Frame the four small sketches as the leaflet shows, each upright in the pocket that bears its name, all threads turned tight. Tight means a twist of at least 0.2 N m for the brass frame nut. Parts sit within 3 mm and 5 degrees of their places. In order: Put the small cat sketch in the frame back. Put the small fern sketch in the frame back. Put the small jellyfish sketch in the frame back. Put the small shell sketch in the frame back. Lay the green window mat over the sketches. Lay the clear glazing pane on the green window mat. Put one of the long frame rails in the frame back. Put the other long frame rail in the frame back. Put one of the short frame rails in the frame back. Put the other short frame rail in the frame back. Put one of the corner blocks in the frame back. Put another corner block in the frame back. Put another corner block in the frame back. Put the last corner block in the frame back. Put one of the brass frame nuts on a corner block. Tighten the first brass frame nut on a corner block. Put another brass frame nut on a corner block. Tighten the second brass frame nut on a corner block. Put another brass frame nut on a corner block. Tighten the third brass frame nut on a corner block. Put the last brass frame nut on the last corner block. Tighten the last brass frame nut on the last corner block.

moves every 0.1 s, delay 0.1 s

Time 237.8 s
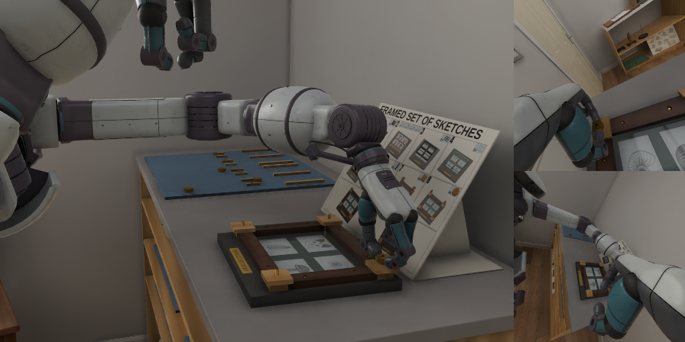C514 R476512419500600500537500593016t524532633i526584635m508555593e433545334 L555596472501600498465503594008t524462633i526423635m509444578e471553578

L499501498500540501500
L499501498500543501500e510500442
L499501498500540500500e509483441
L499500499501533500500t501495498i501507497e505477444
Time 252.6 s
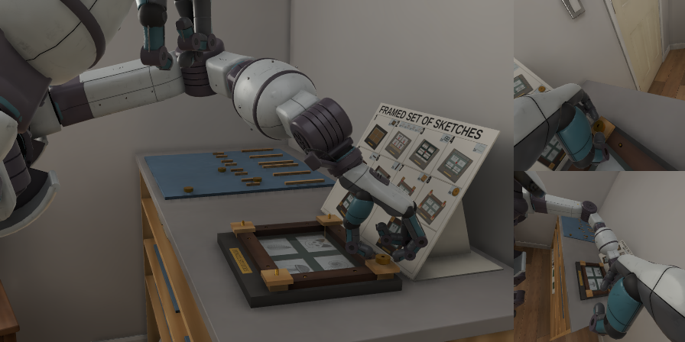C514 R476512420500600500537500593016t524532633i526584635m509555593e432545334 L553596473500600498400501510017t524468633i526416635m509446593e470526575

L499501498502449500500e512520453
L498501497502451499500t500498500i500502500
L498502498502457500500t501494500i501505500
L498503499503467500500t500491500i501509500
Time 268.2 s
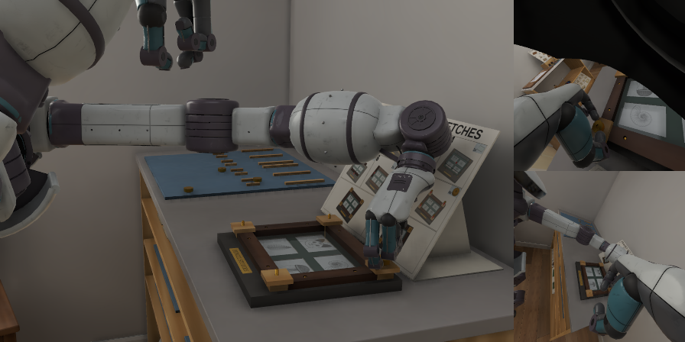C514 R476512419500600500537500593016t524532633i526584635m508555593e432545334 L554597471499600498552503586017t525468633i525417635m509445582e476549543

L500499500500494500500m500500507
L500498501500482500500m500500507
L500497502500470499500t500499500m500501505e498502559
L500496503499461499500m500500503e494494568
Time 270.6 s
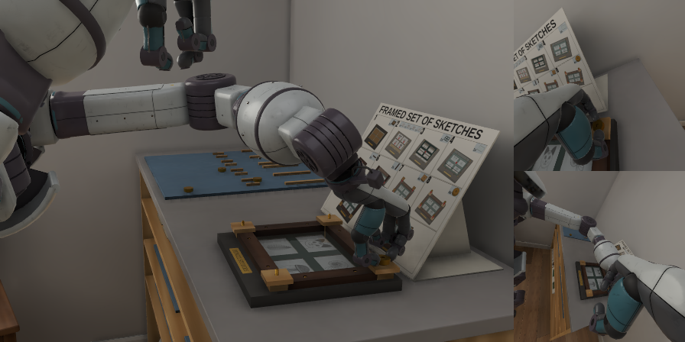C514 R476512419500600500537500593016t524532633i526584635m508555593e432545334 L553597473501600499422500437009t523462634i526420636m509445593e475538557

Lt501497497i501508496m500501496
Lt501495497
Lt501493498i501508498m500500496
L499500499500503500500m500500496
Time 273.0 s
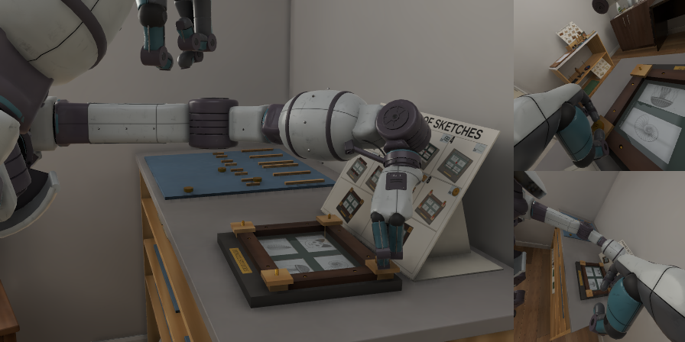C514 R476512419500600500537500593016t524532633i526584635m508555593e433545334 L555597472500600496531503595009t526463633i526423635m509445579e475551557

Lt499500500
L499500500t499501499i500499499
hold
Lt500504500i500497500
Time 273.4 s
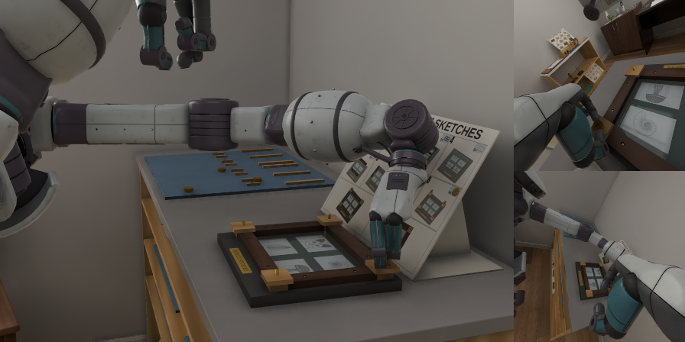C514 R476512420500600500537500593016t524532633i526584635m508555593e432545334 L555597472499600497533503594011t525464633i526421636m509445579e475551556

Lt499506500i499493500m500501504
Lt499506501i499495500m500501508
Lt499501501m500501509
L500500500500498500500t500498501m500500508
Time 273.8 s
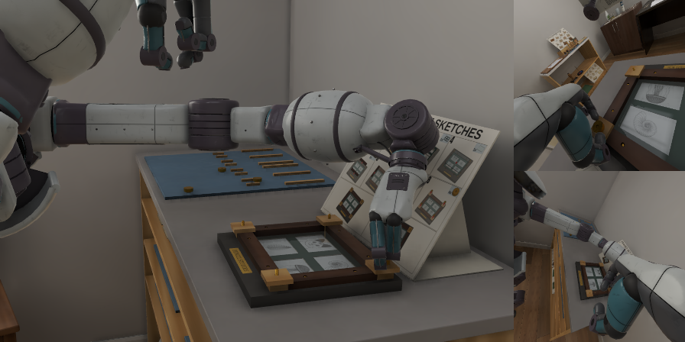C514 R476512419500600500537500593016t524532633i526584635m508555593e432545334 L555597472499600497533503594020t524471633i525416635m509446585e475550556

L500499501500487500500t500497500m500500505
L501497501500476500500m500499503e495496538
L500496503500466499500m500499502e493484549
L499496503500461499500e490474550
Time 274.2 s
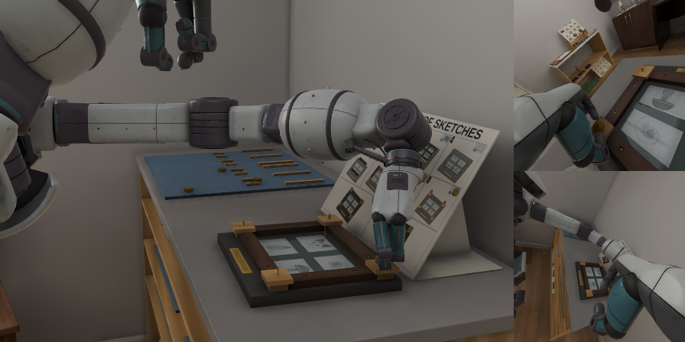C514 R476512419500600500537500593016t524532633i526584635m508555593e432545334 L555596472499600498509502600017t524468633i525416635m509446592e474547569

L499497502499462499500e488470543
L499499501498464499500
L499500501498466499500e491461519
L499501502499468499500
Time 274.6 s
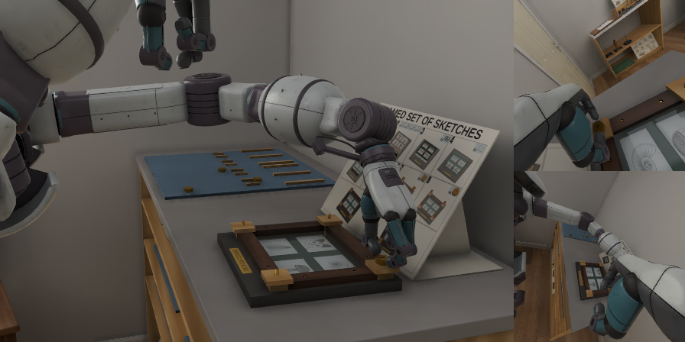C514 R476512419500600500537500593016t524532633i526584635m508555593e432545334 L554596472500600499455501589017t524467633i525416635m509445593e469533582

L499502501499472499500
L499502501499483499500
hold
L501500501
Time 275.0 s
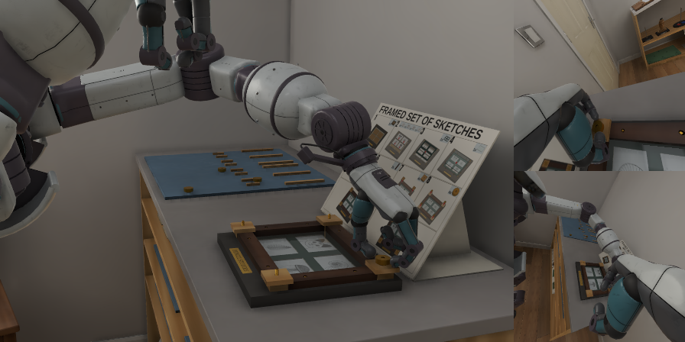C514 R475512419500600500537500593016t524532633i526584635m508555593e432545334 L554596473501600498429502570017t524467633i525416635m509445593e467522582

Le500498499
hold
hold
hold
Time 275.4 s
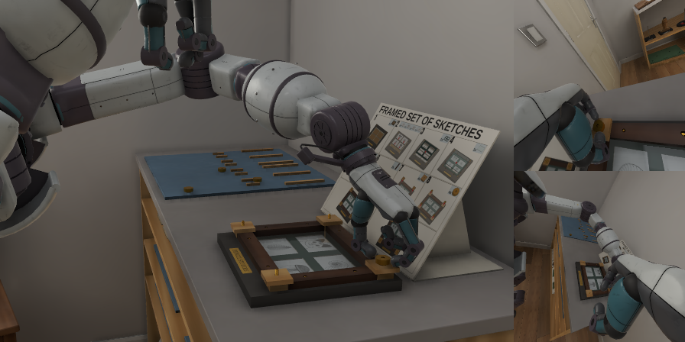C514 R476512419500600500537500593016t524532633i526584635m508555593e432545334 L554596473501600498429502570017t524467633i525416635m509445593e467522581

hold
L501502500t500497500i501504500
L501503500t500494500i501507500
L500503500t500491500
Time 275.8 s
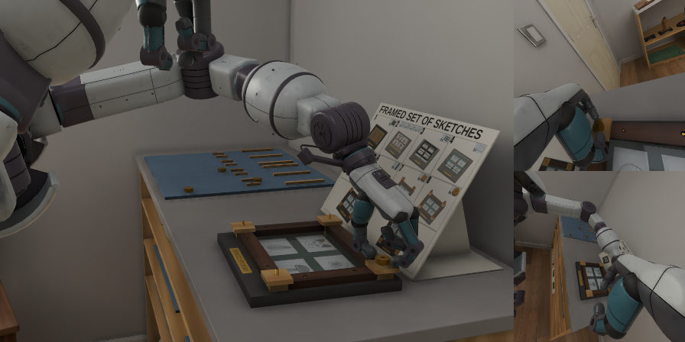C514 R476512419500600500537500593016t524532633i526584635m508555593e432545334 L554597473501600498429502570013t524465633i526419636m509445593e467522581

Lt500492500i501505500
Lt500501499i500503499
Lt501493495i502512494m500501497
Lt502485491i503519489m500501496
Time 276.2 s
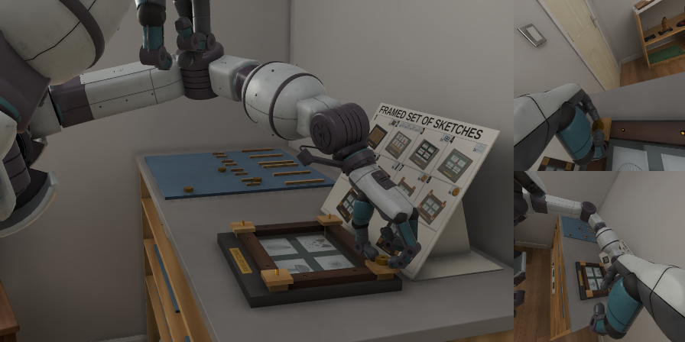C514 R476512419500600500537500593016t524532633i526584635m508555593e432545334 L554597473501600498429503570009t524463633i526422635m509445592e467522581

Lt503481491i504520489
Lt502483493i503517492m500500496
Lt503481492i504519491m500500496
L500499500500501500500t503480491i504520490m500500496
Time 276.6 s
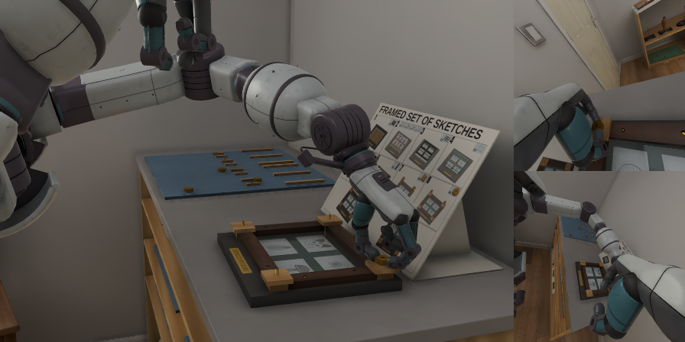C514 R476512419500600500537500593016t524532633i526584635m508555593e432545334 L554597473501600498429502570007t524462632i528424635m509446587e467522581

L500500500500505500500m500500496
L500500500500510500500m500500496
L501500501500512500500
L501500501500513501500m500499497e502518502
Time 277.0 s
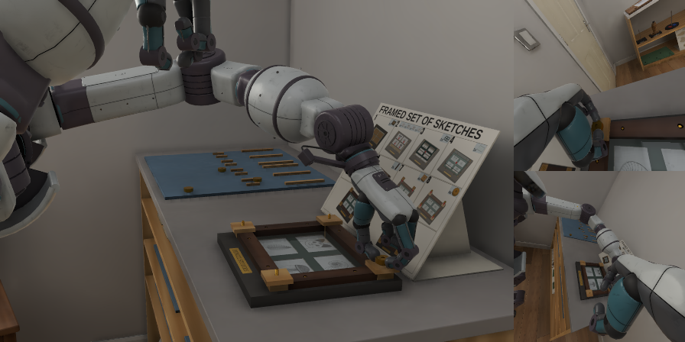C514 R476512419500600500537500593016t524532633i526584635m508555593e432545334 L554597472501600498438503578007t524462632i527425635m509446582e468528582

L501500500500513501500
L501500500500513500500
L500500500500513500500m500499498
L500500500500512500500
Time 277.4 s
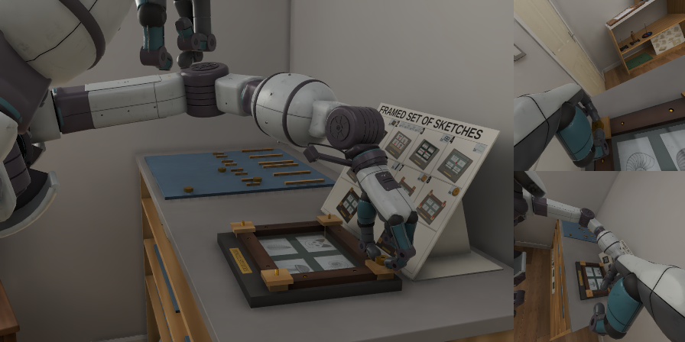C514 R476512419500600500537500593016t524532633i526584635m508555593e432545334 L554597472501600498454503589007t526462632i527425635m509445579e470536582

L500500501500507501500
L500500501500503501500
hold
hold
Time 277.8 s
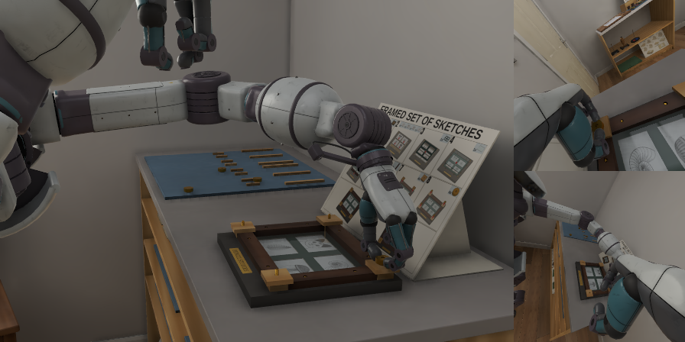C514 R476512419500600500537500593016t524532633i526584635m508555593e432545334 L555597472500600498459502591008t526462632i527424635m509444578e470538581

L500500500500507500500
L500500500500514500500
L500500500500516500500e504514489
L500500500500515500500
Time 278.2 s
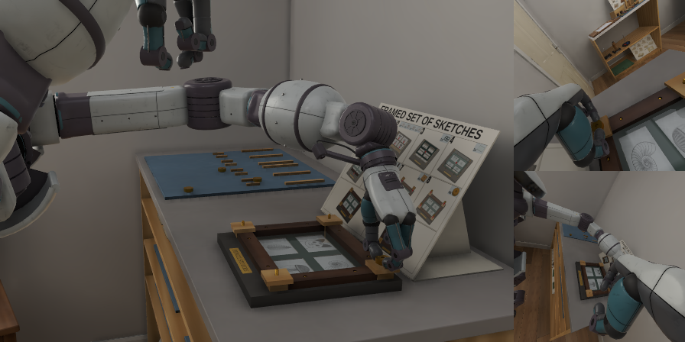C514 R476512419500600500537500593016t524532633i526584635m508555593e432545334 L555597472501600497474503597008t526462632i527424635m509444578e471543578

L500500500500510500500
hold
hold
L500500500500505500500
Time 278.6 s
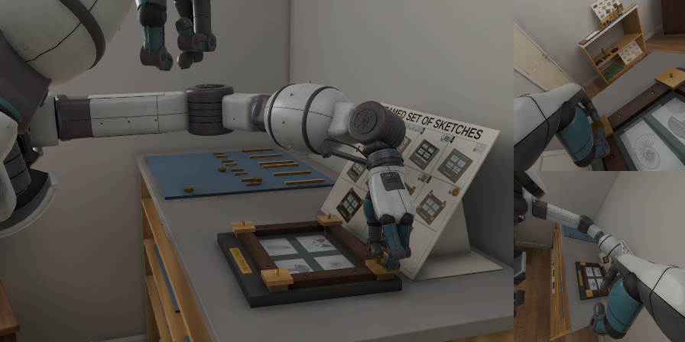C514 R476512419500600500537500593016t524532633i526584635m508555593e432545334 L555597472501600497482503598008t527462632i527424635m509444578e472545576

L500500500500510500500
L500500500500512501500
L500500500500511501500e504502485
L500500500501507500500
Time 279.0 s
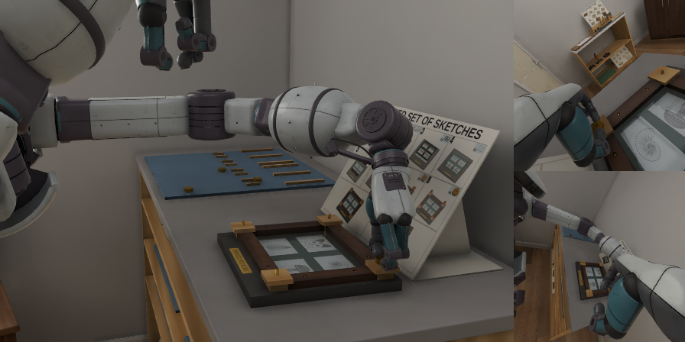C514 R476512419500600500537500593016t524532633i526584635m508555593e432545334 L555597472500600497497503600008t528462632i527424635m509444578e473547572

hold
L500500500500501500500
hold
L500500500500502500500
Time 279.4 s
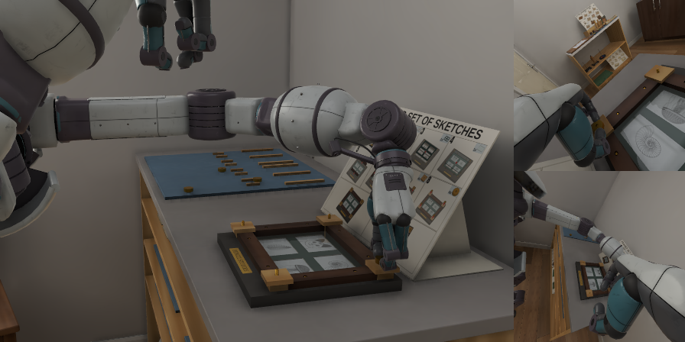C514 R476512419500600500537500593016t524532633i526584635m508555593e432545334 L555597472500600497498503600008t528462633i527424635m509444578e473547571

L500500500500506500500
L500500500500509500500
L499500500500507500500t497480490i504521488
hold
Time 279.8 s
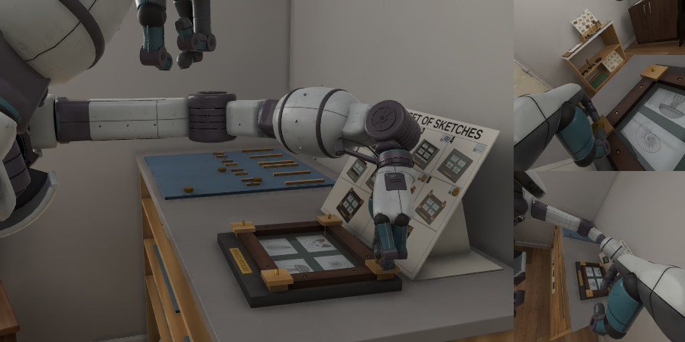C514 R476512419500600500537500593016t524532633i526584635m508555593e432545334 L555597472500600497507503600008t528462632i527424635m509444578e474548568

hold
hold
Lt499490496i500511495
Lt501500500i500501500
Lt501500500i500499500
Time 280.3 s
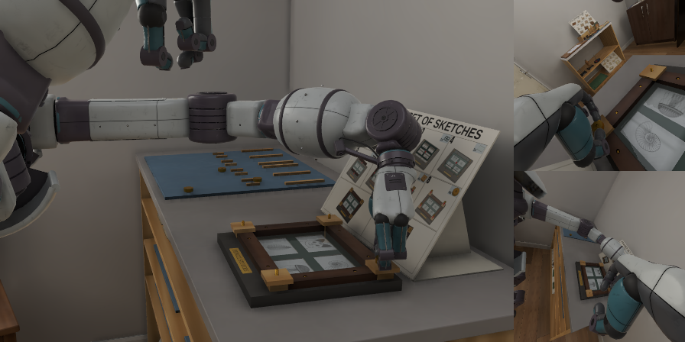C514 R476512419500600500537500593016t524532633i526584635m508555593e432545334 L555597472500600497507503600009t527463633i528424636m509444578e474548568

Lt500501500
hold
L500500500500501500500t500501500i500500499
Lt500505500i500496500m500500501
Lt498508502i498491500m500501506
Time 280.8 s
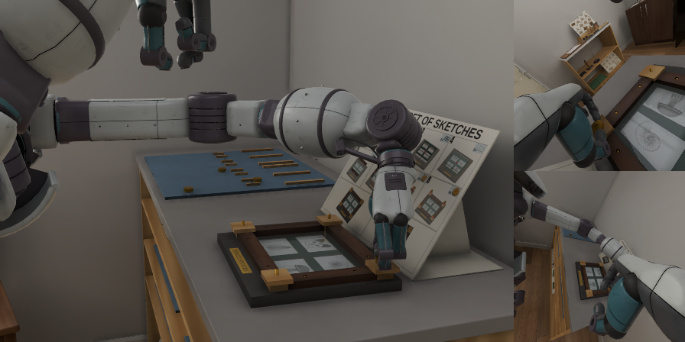C514 R476512419500600500537500593016t524532633i526584635m508555593e432545334 L555597472500600497508503600012t528465633i529422635m509444578e474548568

Lt497506500i497492499m500501507
Lt497501500i497496500m500500507
Lm500500507
Lt499498500i499501500m500500507
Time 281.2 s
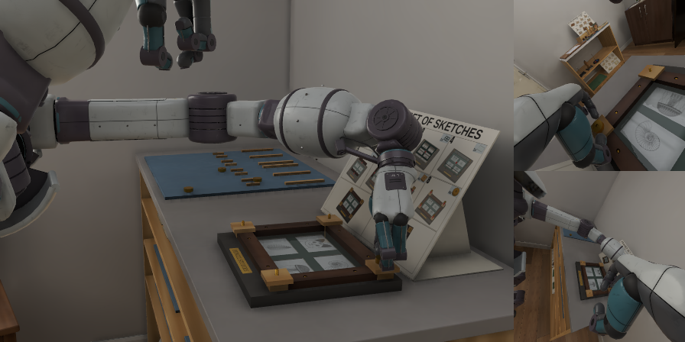C514 R476512419500600500537500593016t524532633i526584635m508555593e432545334 L555597472500600497508503600021t525470633i526414635m509445586e474548568

Li500501500
hold
hold
L500488501
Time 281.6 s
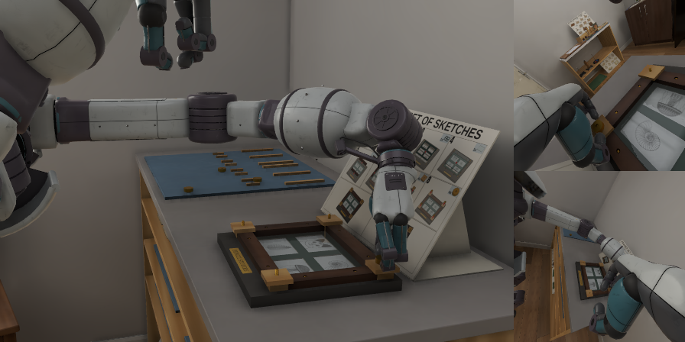C514 R476512419500600500537500593016t524532633i526584635m508555593e432545334 L555597472500600497508503600019t524469633i525415635m509445592e474548568

L498475504t500502500i500498500m500501501
L489466515501497500500e495478523
L479467529500493500500e488477548
L471477543500491500500e481483564
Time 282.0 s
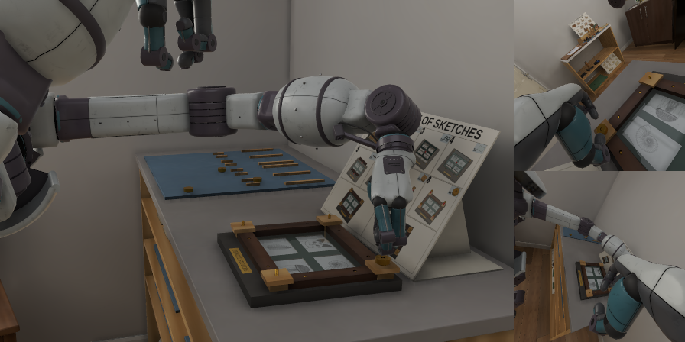C514 R476512419500600500537500593016t524532633i526584635m508555593e432545334 L552586476500600498505502600021t524471633i525413635m509446593e471540578

L466491550499490501500e474491571
L464499552499490501500e469496571
L464501552499490501500e466495566
L464501552500490501500e462495562
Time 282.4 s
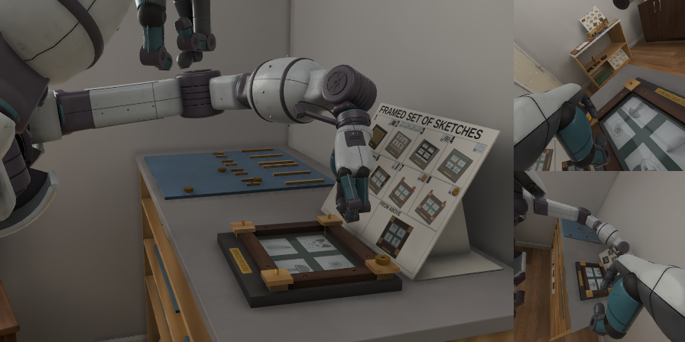C514 R476512420500600500537500593016t524532633i526584635m508555593e432545334 L537582497501600498490503599022t524471633i525413635m509446593e458537608

L463500552500489501500e459494558
L463500552500489501500e457497554
L463500552499490501500e454495550
Re502500501 L464500552499490501500e451496547
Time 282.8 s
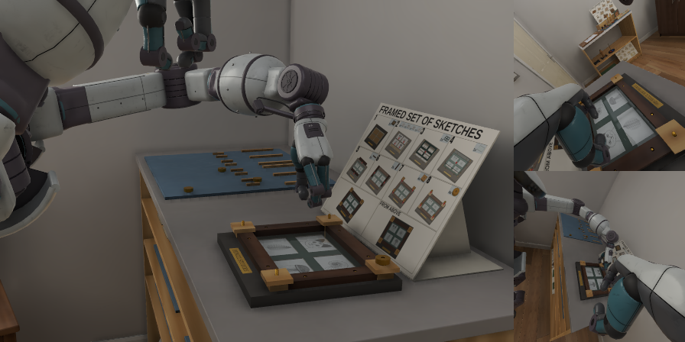C514 R476512419500600500537500593016t524532633i526584635m508555593e432545334 L521582519502600498474503597022t524471633i525413635m509446593e439534631

L463499551500490501500e448496544
Re503501501 L463501551500490502500e447499540
L464499551500490501500e444499537
L464501552500490501500e440502535
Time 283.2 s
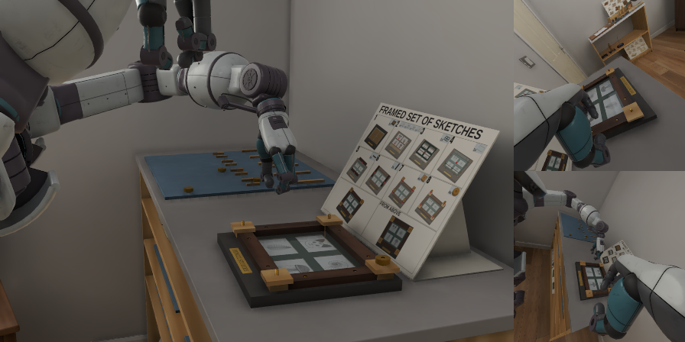C514 R476512419500600500537500593016t524532633i526584635m508555593e432545334 L505582541502600497460503592022t524471633i525413635m509446593e415534649

L464499552500490501500e438501531
L463500552500490501500e438504526
L463500551501490501500e436505523
L464499551501489501500e436505518
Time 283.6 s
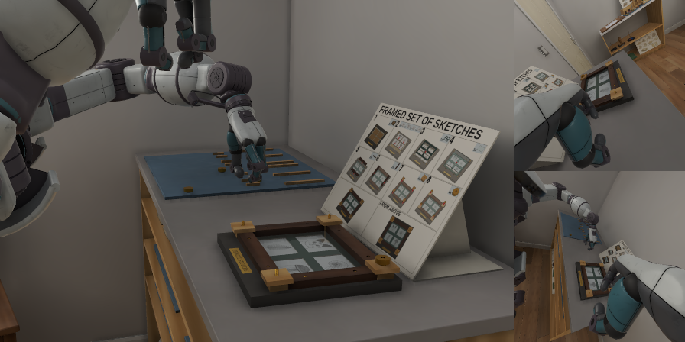C514 R476512419500600500537500593016t524532633i526584635m508555593e432545334 L489582563502600497446504584022t524471633i525413635m509446593e387535661

L464500552500489501500e434507514
L464500552500490501500e434508510
L464500552500490501500e435509506
L464500551500490501500e436510502
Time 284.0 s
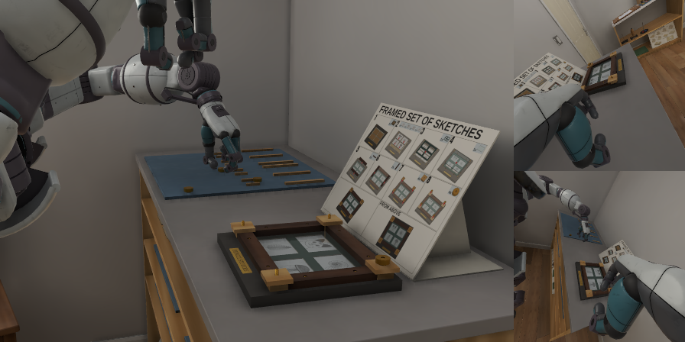C514 R476512419500600500537500593016t524532633i526584635m508555593e432545334 L473582585503600498434504575022t524471633i525413635m509446593e358539666

L464501550501490501500
L467505548501490501500
L470511542500491501500
L479521530500494501500
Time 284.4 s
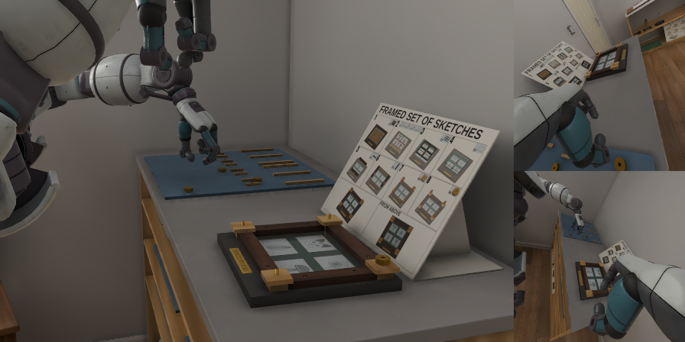C514 R476512419500600500537500593016t524532633i526584635m508555593e432545334 L458584605503600498423504564022t524471633i525413635m509446593e332544664

L489529517501497501500
L496531507
L499527502
L500516500
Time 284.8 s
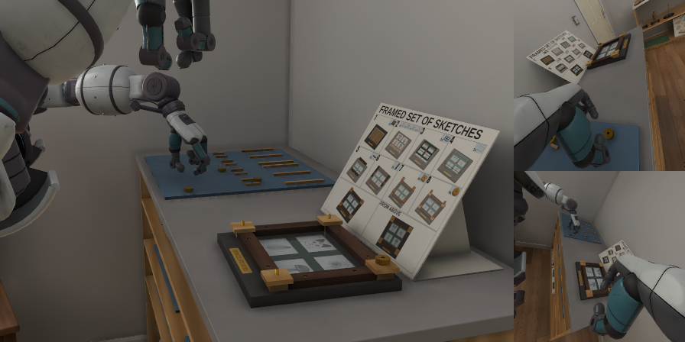C514 R476512419500600500537500593016t524532633i526584635m508555593e432545334 L454595612502600498421503561022t524471633i525413635m509446593e326547663

hold
L500500500
hold
L500501500
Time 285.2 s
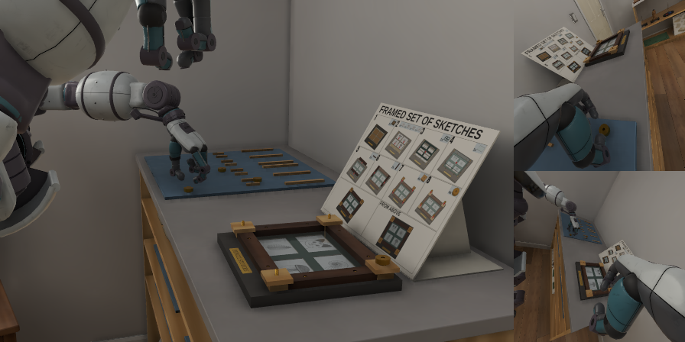C514 R476512419500600500537500593016t524532633i526584635m508555593e432545334 L454598612502600498421502561022t524471633i525413635m509446593e326547663

L500508500
L500515499
L500518499
L499512500
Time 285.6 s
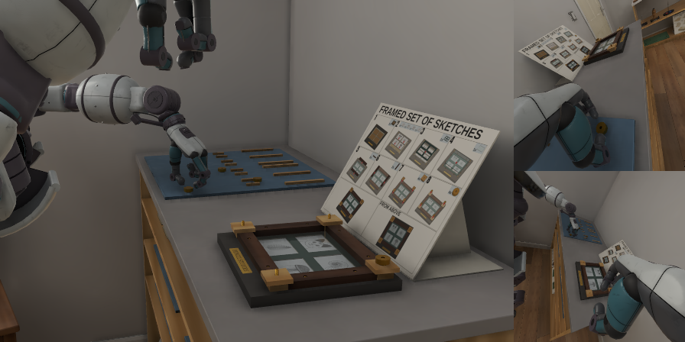C514 R476512419500600500537500593016t524532633i526584635m508555593e432545334 L454603612502600498420502561022t524471633i525413635m509446593e326548663

L500501500
L500496500t500498500i500502500
Lt500495500i500505500
Lt500491500i501508500
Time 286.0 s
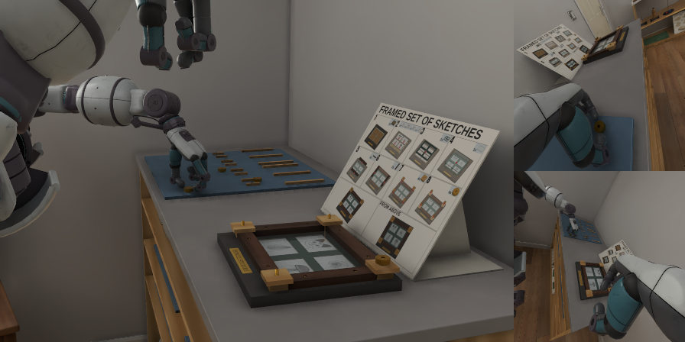C514 R476512419500600500537500593016t524532633i526584635m508555593e432545334 L454603612502600498420502561019t524469633i525415635m509446593e326548663

Lt500490500i501510500
Lt500492500i501505500
Lt500495500i500505500
Lt500505499i500502499
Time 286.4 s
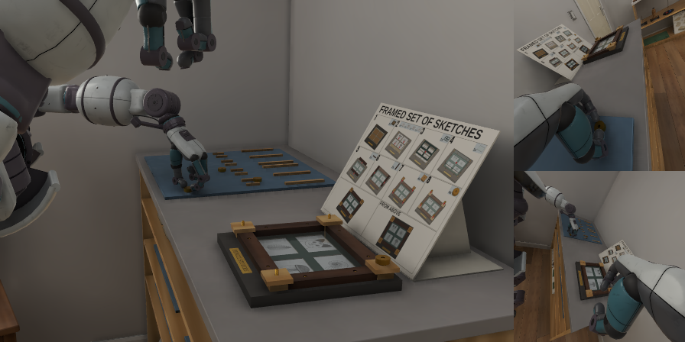C514 R476512419500600500537500593016t524532633i526584635m508555593e432545334 L454603612502600498420502561007t524461634i526422636m509446593e326548663

L500501500t501504498i501504498m500500497
Lm500500496
Lt500498499i500504499m500501496
Li500504499m500500496
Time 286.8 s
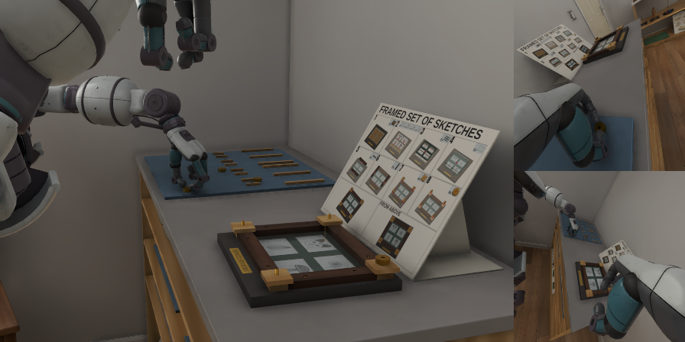C514 R476512419500600500537500593016t524532633i526584635m508555593e432545334 L454603612502600498420502561009t525465633i527425634m509446589e326548663

Lt500496499m500500496
Lt500496499i501505499m500500496
L500498500t500498499i501504499m500500496
L500488500
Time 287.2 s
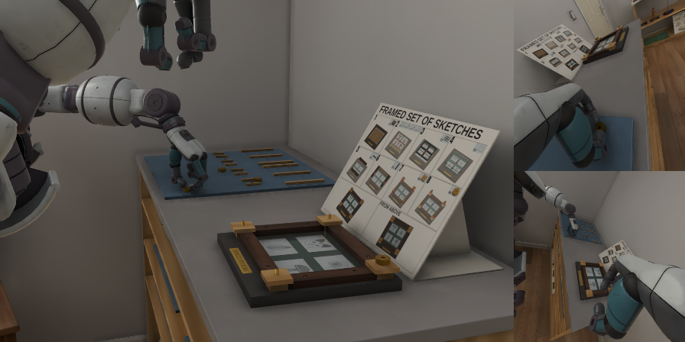C514 R476512419500600500537500593016t524532633i526584635m508555593e432545334 L454603612502600498420502561008t525464633i527426635m509446584e326548663

L501475499500499500500m500499497
L506460496500496500500
L515452491500492500500
L531463481500484500500
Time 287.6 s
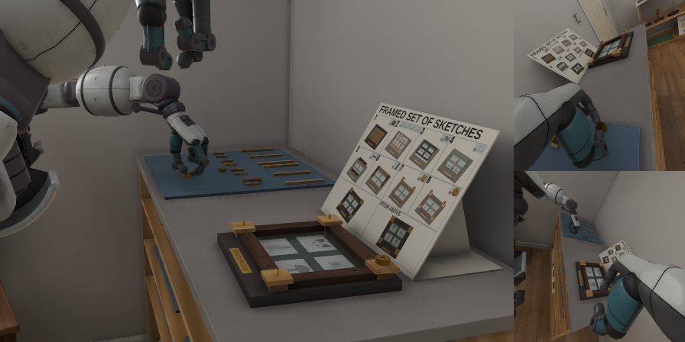C514 R475512419500600500537500593016t524532633i526584635m508555593e432545334 L456588610502600499417503556008t525464633i527426635m509445581e329546663

L544481472500477501500t500497499i500504498e551486509
L547494466500473500500m500499499
L544498464501471499500t500496498i501505497m500499498
L537500462501471499500t500495497i501506497
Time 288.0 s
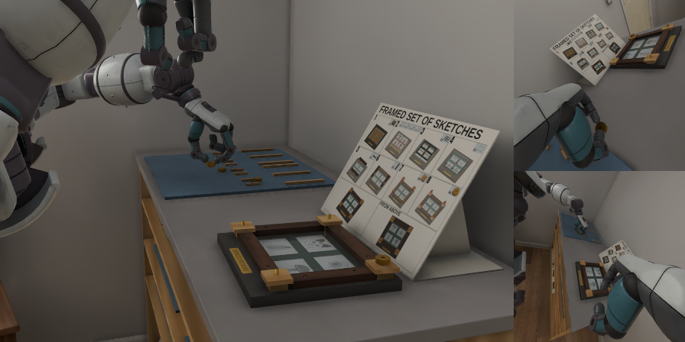C514 R476512419500600500537500593016t524532633i526584635m508555593e432545334 L475583597501600499402501521009t525464633i527426635m509444580e354541666

L532499459501471499500t500494497i501507497e572495495
L529500457501470498500m500500499e579495488
L525501454501469499500
L522500453502469499500
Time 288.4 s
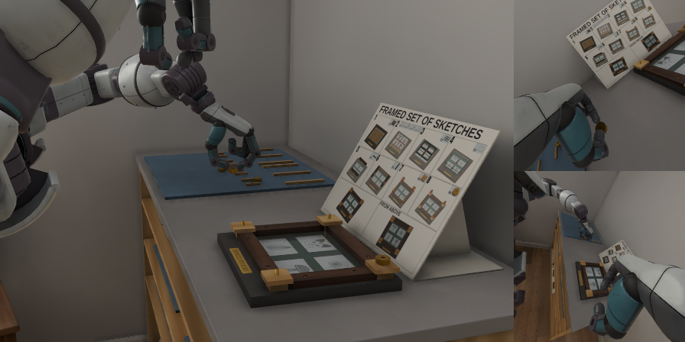C514 R476512420500600500537500593016t524532633i526584635m508555593e433545334 L487583580501600499403501477009t524464633i527426635m509444579e386537662

L519500453502470499500e586476464
L517500452501470500500e584474456
L514500452501470500500e579475449
L510502450501469501500e574472443
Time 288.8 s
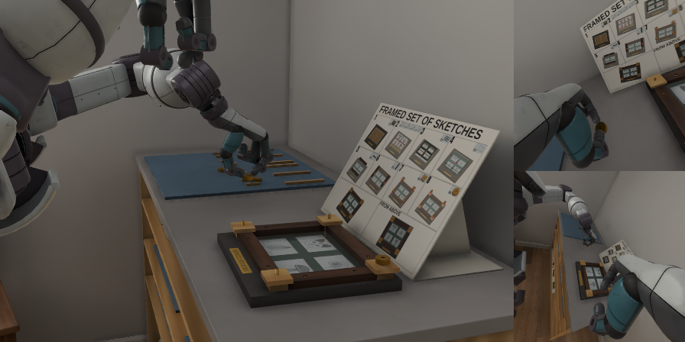C514 R476512419500600499537500593016t524532633i526584635m508555593e432545334 L495583560501600499423501436009t524464633i527426635m509444579e421528645

L507501448502469501500e568463434
L500500445502469501500e559454426
L492499442501468500500e546443422
L487503446501471500500e534445422
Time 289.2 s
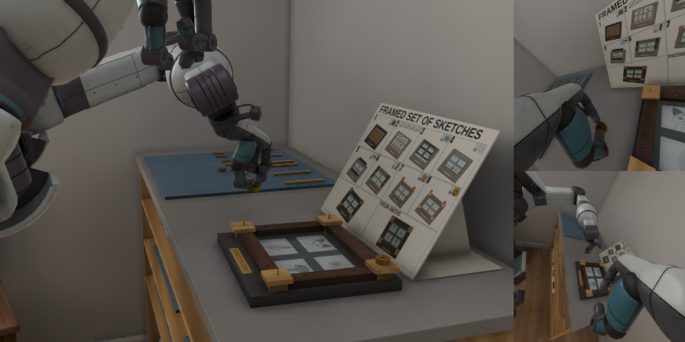C514 R476512419500600499537501593016t524532633i526584635m508555593e432545334 L495583537501600500460500408009t524464633i527426635m509444579e445509616

L486510454501475501500e524457431
L489517468500482501500e517477450
L494522484500490501500e512496474
L498519495
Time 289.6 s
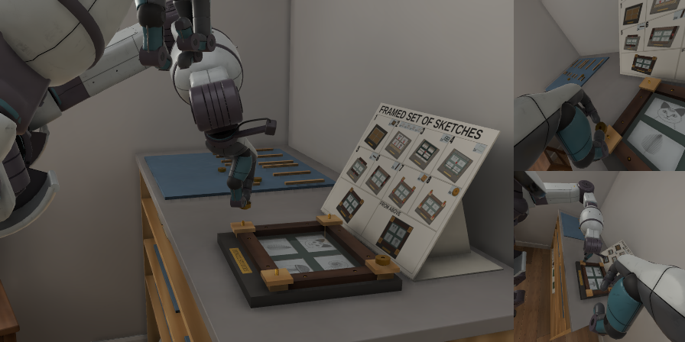C514 R476512419500600500537500593016t524532633i526584635m508555593e432545334 L491589522501600502487502401009t524464633i527426635m509444579e454498594

L499510499
Lt500495498i501506497
Lt500497499i501504498
Lt500498499i501503499m500500501
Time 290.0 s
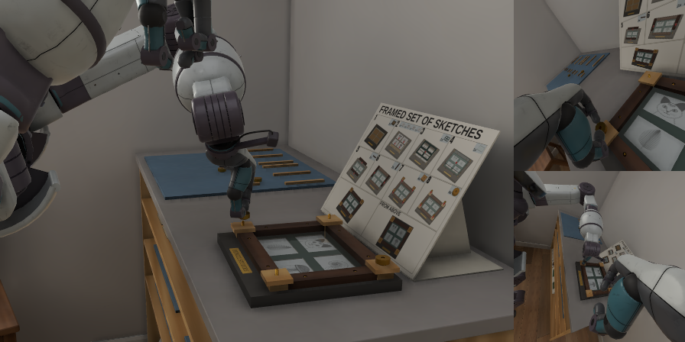C514 R476512419500600500537500593016t524532633i526584635m508555593e432545334 L490591522500600501487501401009t524464634i527426635m509444579e455500594

L500501501m500500502
L499502501
L499503501i500503498
L499505500
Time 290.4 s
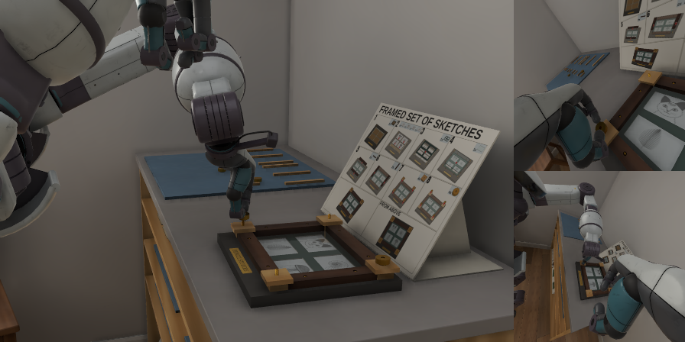C514 R476512419500600500537500593016t524532633i526584635m508555593e432545334 L490592522500600501487501401009t524464634i527426636m509444581e455500594

L500506500
L500506500
L500505500
L500503500
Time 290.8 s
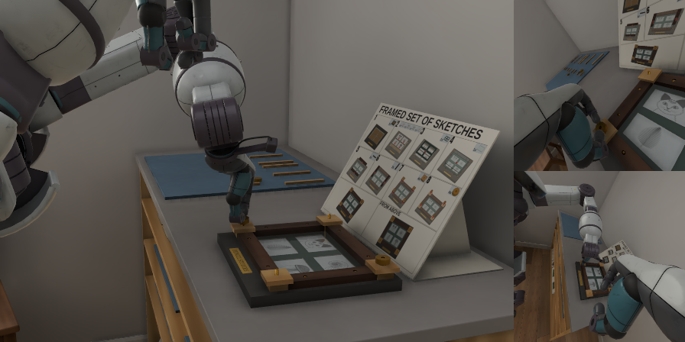C514 R476512419500600500537500593016t524532633i526584635m508555593e432545334 L490595522500600501487501401009t524464633i527426635m509444581e455502594

Lt500496499i501505499m500501501
Lt500497499
Lt500496499i501506498
L500501500500502500500t500494498i501507497m500499499
L501501500500513500500t500493497i501508496m500499498
L501501501500527500500t501492497i502509496e490494515
